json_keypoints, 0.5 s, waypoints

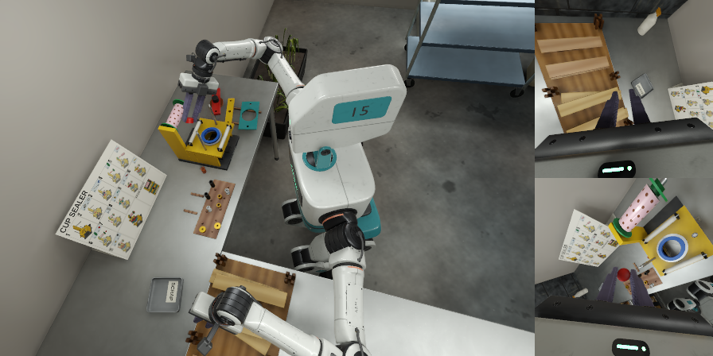R 483 -323 333, 51 29 -81, -79 -22 -58, 29. L 484 379 307, 51 0 -86, 75 -50 44, 25. Base. Camera 231 449 1209, 1 -46 -89, -98 16 -9
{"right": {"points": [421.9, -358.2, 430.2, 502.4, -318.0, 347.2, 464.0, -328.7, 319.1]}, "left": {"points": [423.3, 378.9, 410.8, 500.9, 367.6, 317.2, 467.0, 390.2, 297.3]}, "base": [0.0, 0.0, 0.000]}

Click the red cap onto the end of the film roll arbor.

{"right": {"points": [418.5, -498.4, 410.2, 497.7, -439.1, 341.6, 483.1, -438.8, 327.9]}, "left": {"points": [423.4, 378.6, 410.9, 501.0, 367.5, 317.2, 467.0, 390.2, 297.4]}}
